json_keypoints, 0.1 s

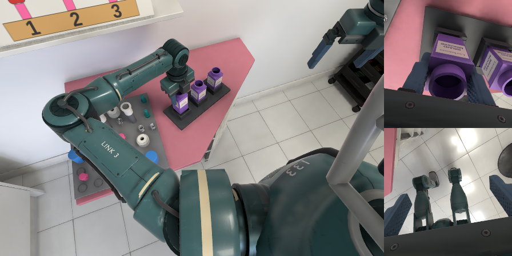R 392 -140 357, 0 0 -100, 0 -100 0, 110. L 469 261 115, 0 -1 -100, 65 -76 1, 45. Base. Camera 54 235 705, 44 -2 -90, -4 -100 1
{"right": {"points": [392.4, -139.6, 477.1, 392.4, -74.6, 357.1, 392.4, -204.6, 357.1]}, "left": {"points": [468.4, 261.6, 234.9, 489.9, 236.0, 115.1, 447.4, 285.8, 114.7]}, "base": [0.0, 0.0, 0.000]}

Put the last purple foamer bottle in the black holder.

{"right": {"points": [392.3, -139.7, 477.1, 392.3, -74.7, 357.2, 392.3, -204.7, 357.1]}, "left": {"points": [464.2, 258.5, 234.9, 483.4, 237.2, 115.1, 447.3, 279.6, 114.8]}, "base": [-0.1, 0.1, 0.000]}
